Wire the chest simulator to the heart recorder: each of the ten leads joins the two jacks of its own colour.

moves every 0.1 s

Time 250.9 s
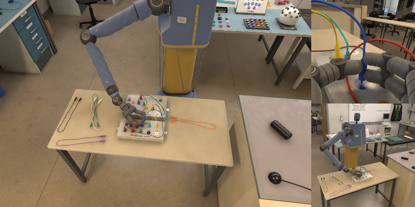C551 R479796449573514433433499426002t500487659i515510660m485512661e378713584

R497502505
R497503506
R496504506t500524482i500481488m500478486
R496506506
R497507504
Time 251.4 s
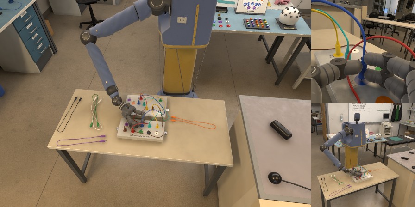C551 R478797450573513433433499426002t500487660i515510660m485512662e377713585

R499507504
R499509504
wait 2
R499504503t500525481m500476485
hold
Rt500524481m500477485
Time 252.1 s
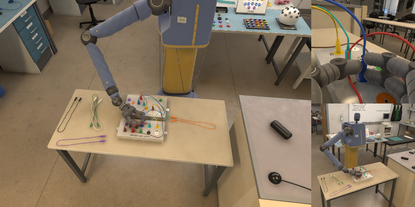C551 R478799450573513433433499426002t500487660i515510660m485513662e378715585

R500501502t500518486i500487491m500483488
R501499501t500504495i500499497m500496495
R501498501t500494499i500507500m500505498
R501498501t500492500i500509501m500506498
Rt500492500i500509502m500507499
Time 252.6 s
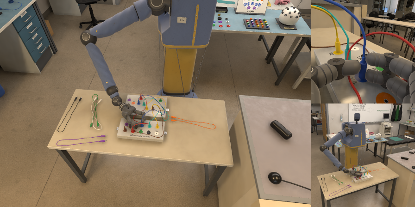C551 R478799450573514433432499426010t500483659i515515659m485516660e378714585

Rt500496500i500504501m500504500
R499497503m500501500
R496495506t500501500
R494490508
R493483508
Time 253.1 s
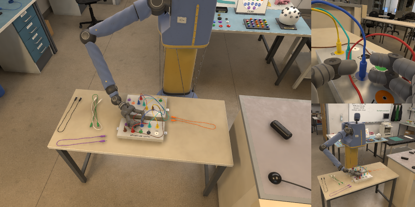C551 R477798452573514433432499426017t500479659i515519660m485519660e376712587

R494469505
R495458500499499503500
R487456494492496515500e489467509
R478463490485493528500e490465507
R474475489481490536500e492468505
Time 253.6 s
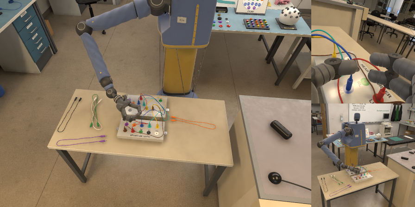C551 R471781451573519434436484425017t500480659i515519660m485519660e371698593

R476487490480487539500
R478493489479484540500
R479496490480482539500
R480496491481479538500
R480496491482477538500
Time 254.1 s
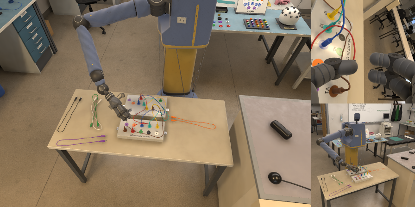C551 R457776445567547442497424435017t500480659i515519660m485519660e370688592

R479496490483475537500e504486481
R479496490484474535500e505487477
R479496489484471534500e506487475
R480498490485469533500e508487472
R480496489487468532500e510487469
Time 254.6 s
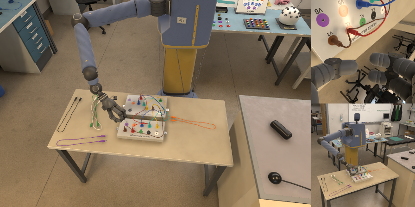C551 R445776440556569455568430478017t500480659i515519660m485519660e372681582

R480496489488466531500e512484465
R481497490489464529500
R480496489491463527500
R480497489492461526500
R481498489493460525500
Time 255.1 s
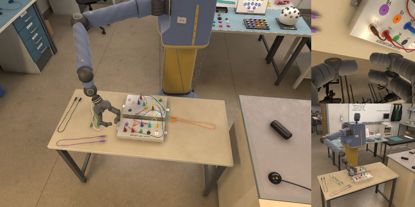C551 R433776435542586471586473544017t500480659i515519660m485519660e379672565

R481500489495459523500e525478454
R481502489497458521500e528477452
R480505489498457520500e533479451
R480509489500456518500e537482449
R478515488501456516500e543487446
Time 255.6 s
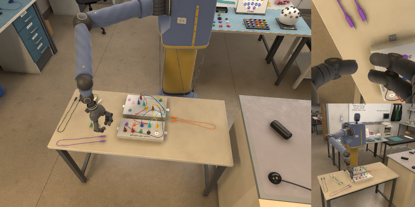C551 R421779429524597491533501594017t500480659i515519660m485519660e393661543

R477521487502458513500
R475534488502471509500
R474545488501485506500
R482547493e521539477
R494539497e513538487
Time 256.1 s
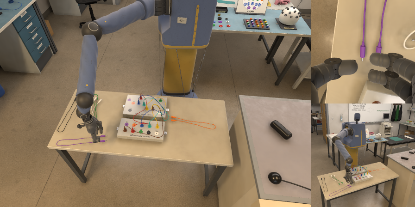C551 R409797423513599502489500599017t500480659i515519660m485519660e409667524

R499523501499500501500
R502510502
R502498501
hold
R501499501
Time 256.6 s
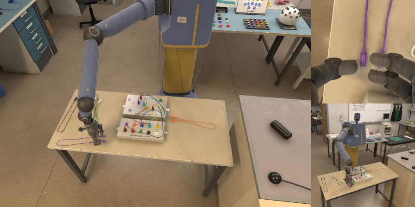C551 R408803423512599501489500599017t500480659i515519660m485519660e409672524

hold
hold
R501499502
hold
hold
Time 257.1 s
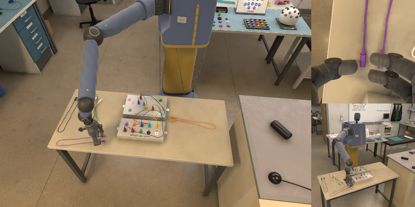C551 R408804423512599501489500599017t500480659i515519660m485519660e409672524

hold
R502505502500499507500
R503513502499498512500
R504515501499499510500
R502513501
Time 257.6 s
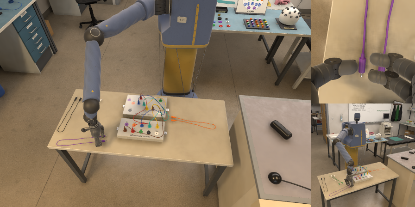C551 R408809423501600500487500599017t500480659i515519660m485519660e411673522

R501509501
R500505501
R501501497
R502499493
R503498491
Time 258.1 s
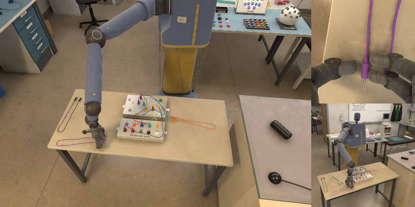C551 R409812422500600500487500599017t500480659i515519660m485519660e413675520

R503498492500500499500
R501499496500500494500
R499501501501500489500
R498502503501500491500
R500502502
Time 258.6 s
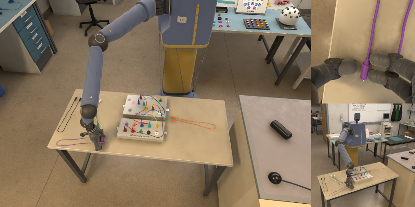C551 R409813419511599502487500599017t500480659i515519660m485519660e416679518

R502500501
hold
Ri500500501
hold
hold
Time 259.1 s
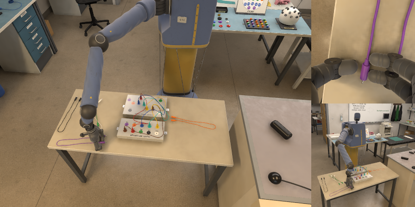C551 R409814419512599502487500599016t500480659i515518659m485519660e416679518

R502501501
R502502501m500500501
Ri500501502
hold
hold
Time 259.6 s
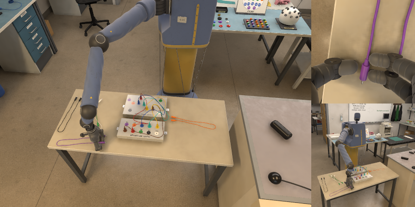C551 R409814419512599502487500599016t500480659i515518659m485519660e417680518

Ri500501503
Rt500502500i500500503m500497500
R502501503t500505500i500497502m500495500
R502501505i500496501m500494499
R503501505t500504500m500494499
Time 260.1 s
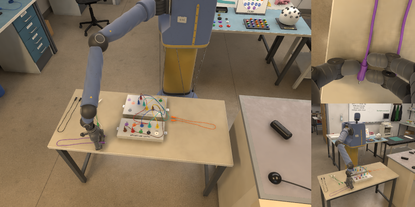C551 R409814420511599502487500599007t500484658i515514658m485514660e416679518

Rt500503500i500497502m500495500
Rt500498500i500497502m500501500
Rt500505497i500497499m500494497
R502500501t500515491i500490495m500487492
R501497501t500523485i500484491m500480488
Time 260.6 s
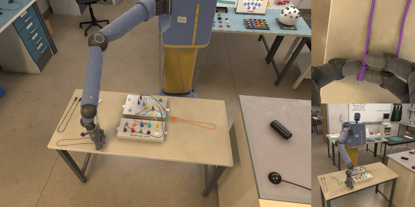C551 R409814421512599502487500599003t500486658i515512658m485512660e415679519

R501492501t500521486m500482489
R501486502m500481489
R501479502t500517488i500487493m500483491
R501476502t500516490i500488494m500485492
R501481501
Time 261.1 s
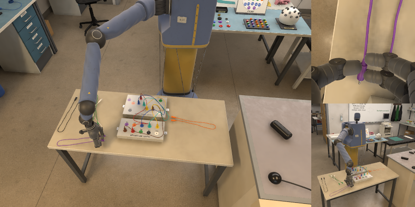C551 R409806421512599501487500599003t500486658i515511659m485512660e413675521

hold
hold
hold
hold
hold
R501497502
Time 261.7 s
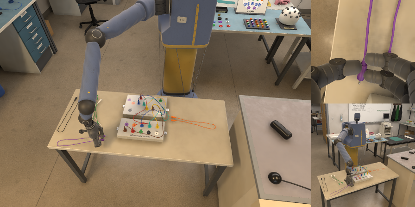C551 R409805421512599502487500599003t500486658i515511659m485512660e413674521

R502496502
hold
hold
hold
R501481502
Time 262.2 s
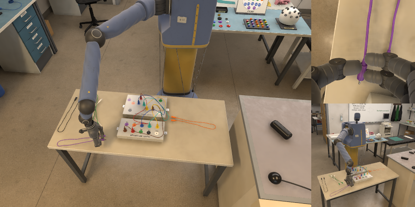C551 R409804421512599502487500599003t500486658i515511659m485512660e412673521

R504462504
R512447510499503498500t500518488i500487493m500483491
R520445517500508497500
R520454519501522492500t500520487i500485492m500482490
R519467517502536486500t500522484i500483490m500480488e471502532
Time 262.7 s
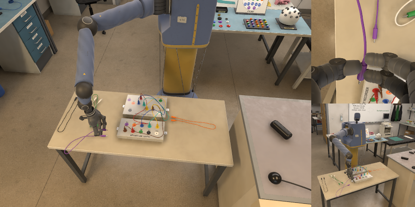C551 R416781426516599498502501600003t500487658i515511659m485512660e401662533

R516480516504543483500t500523483i500482489m500479487
R515484514505544481500m500478487
R515489514508543480500
R514491514510542478500
R515495514512541477500
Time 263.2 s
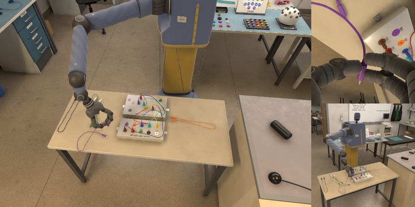C551 R425773433544589485573474563002t500487659i515511659m485512661e385670553

R514498514513540476500
R514500513516538475500
R514500514518536474500e487523529
R514501513519534473500e488521528
R514501514520532473500
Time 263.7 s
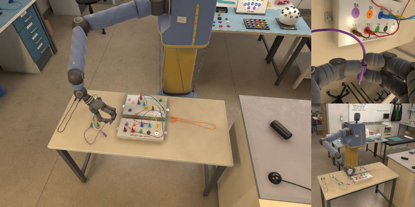C551 R432773440566571474572431495002t500487659i515511659m485512661e376682571

R513501513521529473500
R513501513522527473500
R513501512522524473500
R513501512523522473500
R512502511523520473500
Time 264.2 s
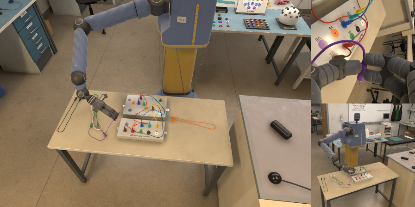C551 R439773445580549466521423440002t500487659i515511659m485512661e373691584

R512502511523517474500
R512501511522515475500
R512502511522513476500
R511504511522511476500e502520511
R512506510522510475500e503520509
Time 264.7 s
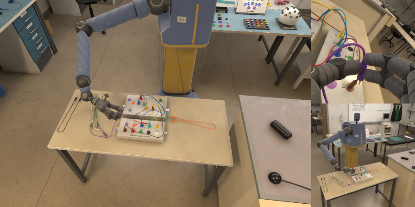C551 R445774450588528461476456413002t500487659i515511659m485512661e372700592

R513515510522509476500e505526506
R514528512521507478500
R511535509514504484500
R505535505506502493500
R502524502501501498500t500522485i500484491m500480488
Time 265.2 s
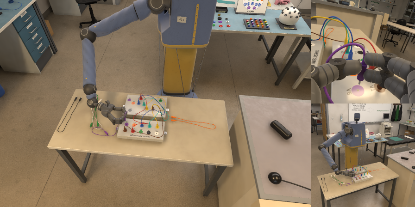C551 R449787454590514459461488409002t500487659i515511659m485512661e375714594

Rt500519487i500486492m500482490
R502500501t500517489i500487494m500483491
Ri500487493
hold
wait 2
R500499500
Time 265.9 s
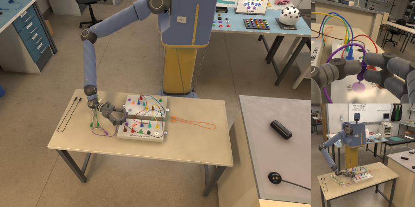C551 R450790454590514459460488409002t500486659i515511659m485511661e376716593

hold
hold
hold
R503504500e501510497
R505509499
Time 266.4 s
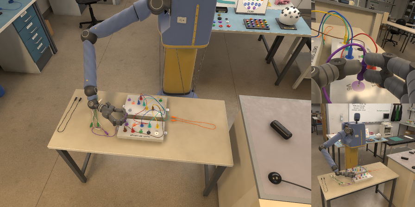C551 R450791454590514459460488409002t500486659i515511659m485511661e376717593

R506509499
R504503499
hold
hold
hold
R502501499
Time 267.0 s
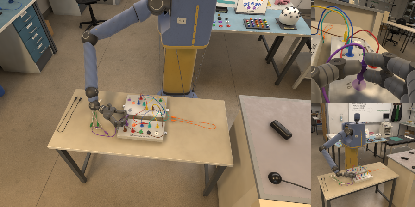C551 R451794453590514459460488409002t500486659i515511659m485511661e377719592

R503502498
R503503499
R501503501
Rt500520486i500485491m500481489
R501501501t500522484i500483490m500480488
Rt500524482i500481488m500478486
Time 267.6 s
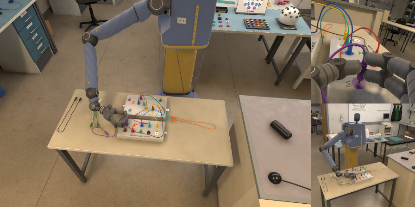C551 R451796452590514459460488409002t500486659i515511660m485511661e378720591

hold
R500500501
R498502502
R497503503
R497504503
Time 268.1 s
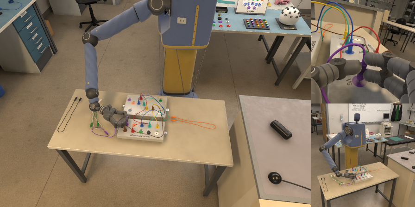C551 R451797453590514459460488409002t500486659i515510660m485511661e378721591

R498504503
R499505503
R498506502
R498508502
R499508502
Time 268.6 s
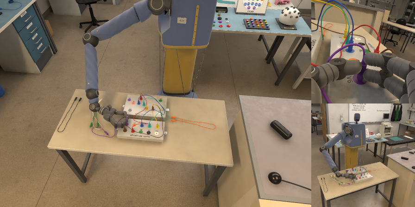C551 R451798453590513459460488409002t500486659i515510659m485511661e378722591

R499507502500500501500
hold
hold
R500502502
R501499501t500518487i500488493m500484490
R501498501t500505495i500499498m500497495
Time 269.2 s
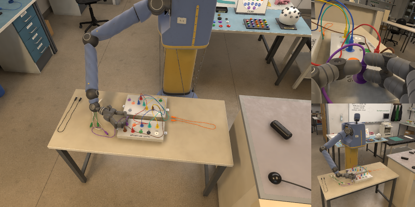C551 R451798453590513459460488409002t500486659i515510659m485511661e378722591

Rt500495499i500507500m500507498
Rt500493500i500509501m500508499
R500498502t500493500i500509501m500508500
R498496503i500504501m500504501
R495494504t500499500m500501500
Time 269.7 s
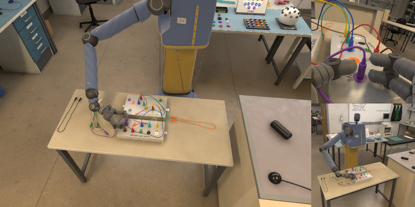C551 R450798453590514459460488409018t500479658i515520660m485519660e378721591

R492490505i500499500
R491483505t500501500
R494470503
R497460501499499501500
R494461498492498510500
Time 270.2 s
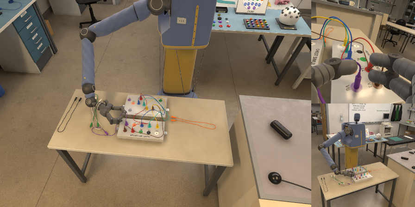C551 R446785454590515459461485409017t500480658i515519660m485519660e374714595

R489467496485496518500
R487474495482494523500
R488484496482492524500
R490491497482491525500
R490494497481489526500
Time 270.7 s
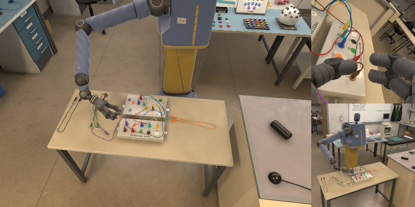C551 R440776452584538461487444418017t500480658i515519660m485519660e370698594

R491495497481486527500
R491496496481484529500
R490496495480481530500
R489496495480478531500
R489496495481475531500
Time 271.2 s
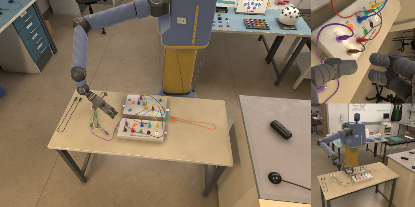C551 R433776449568565467545427449017t500480658i515519660m485519660e371690588

R489496495483473531500
R489496495485471531500
R489497495487469531500e510486467
R489500494489467530500e512485464
R489502494491466528500
